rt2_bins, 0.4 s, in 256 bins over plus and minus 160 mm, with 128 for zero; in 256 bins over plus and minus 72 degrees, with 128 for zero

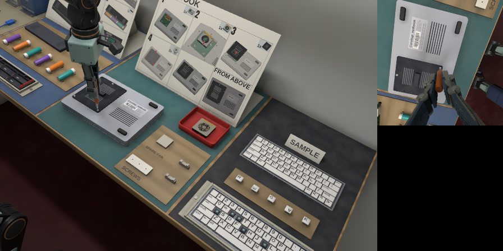R 462 -12 110, 0 1 -100, -86 -51 -1, 11. Base. Camera 21 -596 739, 59 35 -73, 59 -80 9

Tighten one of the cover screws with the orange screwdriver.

0 129 129 128 127 127 44 244 128 128 128
